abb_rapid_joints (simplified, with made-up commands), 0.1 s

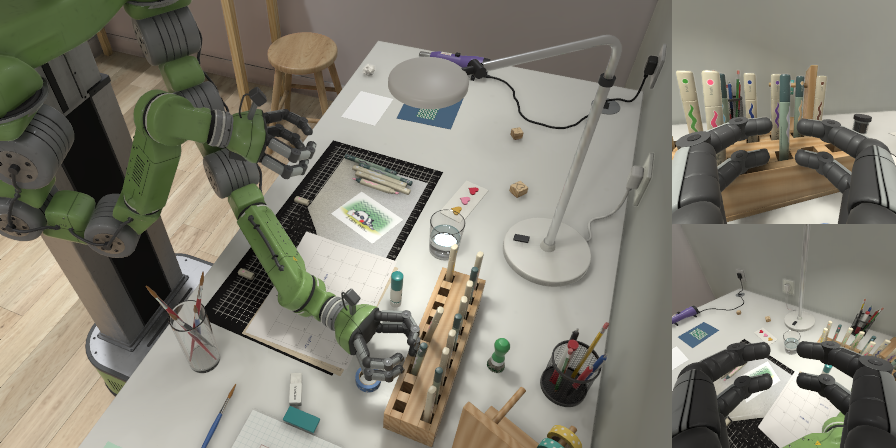R joints -20 -28 88 94 49 -110 119, 503 20 318, 74 52 -42, 58 -82 0, 24, tips 18 -20 131, 18 20 130, -18 20 131, -18 -20 130. L joints -35 32 26 21 45 29 31, 770 -178 87, 96 -26 8, -26 -97 0, 22, tips 18 19 130, 18 -19 130, -18 -22 130, -18 20 130. Torso joints 519. Base. Camera 887 -674 973, -30 61 -73, 91 41 -4
T_ROB_R: MoveAbsJ [-20.5,-27.7,88.2,93.9,48.6,-109.6,119.2], v10, fine, tool0;
T_ROB_R: g_MoveTo 24.3;
T_ROB_R: Set_thumb [18.5,-20.2,130.7];
T_ROB_R: Set_index [18.4,20.1,130.5];
T_ROB_R: Set_middle [-18.4,20.4,130.7];
T_ROB_R: Set_ring [-18.4,-20.3,130.5];
T_ROB_L: MoveAbsJ [-34.8,32.1,26.1,20.5,45.1,29.4,31.1], v10, fine, tool0;
T_ROB_L: g_MoveTo 22.5;
T_ROB_L: Set_thumb [18.3,19.4,129.8];
T_ROB_L: Set_index [18.4,-19.1,130.3];
T_ROB_L: Set_middle [-18.4,-22.4,130.4];
T_ROB_L: Set_ring [-18.4,19.7,130.4];
Set_torso [519.1];
Set_base [0.0,0.0,0.0];

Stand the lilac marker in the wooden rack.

T_ROB_R: MoveAbsJ [-20.5,-27.7,88.2,94.0,48.6,-109.6,119.2], v10, fine, tool0;
T_ROB_R: Set_thumb [18.5,-20.7,130.5];
T_ROB_R: Set_index [18.4,20.4,130.5];
T_ROB_R: Set_middle [-18.4,21.1,131.3];
T_ROB_R: Set_ring [-18.4,-20.4,130.4];
T_ROB_L: MoveAbsJ [-36.0,19.2,41.9,21.4,53.0,28.3,23.2], v800, fine, tool0;
T_ROB_L: g_MoveTo 23.7;
T_ROB_L: Set_thumb [18.1,19.6,129.9];
T_ROB_L: Set_index [18.4,-20.0,130.3];
T_ROB_L: Set_middle [-18.4,-23.4,130.6];
T_ROB_L: Set_ring [-18.4,20.4,130.2];
